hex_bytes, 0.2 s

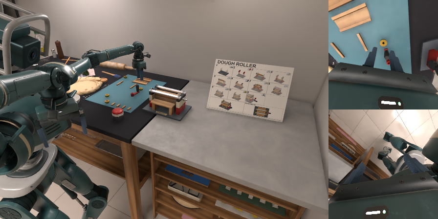R -323 440 545, 0 100 -1, -83 -1 -56, 110. L -164 569 1339, 0 100 0, 54 0 -84, 35. Base. Camera 1573, 0 52 85, 100 0 0

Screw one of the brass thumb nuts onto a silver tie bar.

8008008008008008000008007FD85F8027F07F3A2E800800800
